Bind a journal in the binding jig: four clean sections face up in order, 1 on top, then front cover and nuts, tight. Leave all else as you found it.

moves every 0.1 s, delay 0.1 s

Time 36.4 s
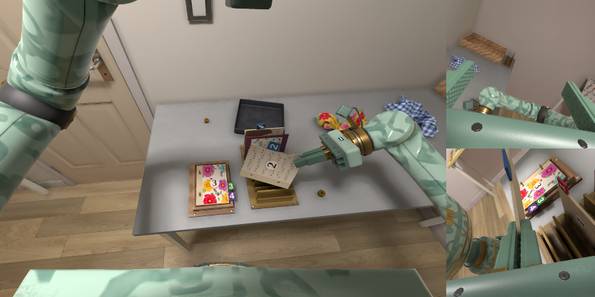C554 R547605315412546492515544588004e620588253 L534508310599508514516476404110e426551311 E500554

R476500494489514509500e484522479
R475501494490514509500e481522478
R474503493490514509500e479522476
R472505493490514509500e476522475
R472506492490513509500e474521474
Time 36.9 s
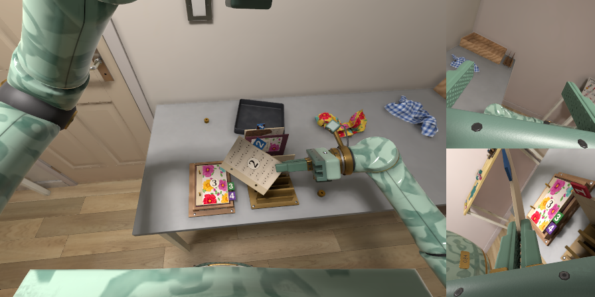C554 R534606311405531508527563572004e611599241 L534508310599508514516476404110e426551311 E500554

R472507493490513508500
R472508493489514508500
R472510493489514509500
R473512493490514509500
R474513494490514509500
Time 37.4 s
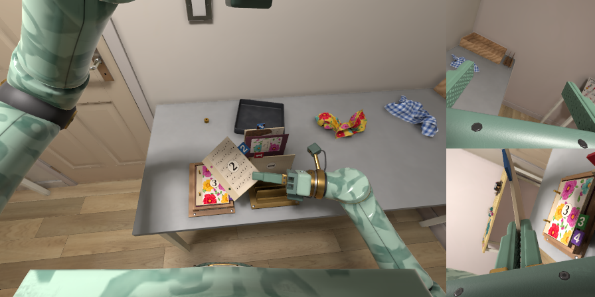C554 R519610308406519527531580551004e596609227 L534508310599508514516476404110e426551311 E500554

R476515495490514509500
R477516496490514508500e459505470
R479517496489514508500e458502471
R481518497489514509500
R484519498490513509500
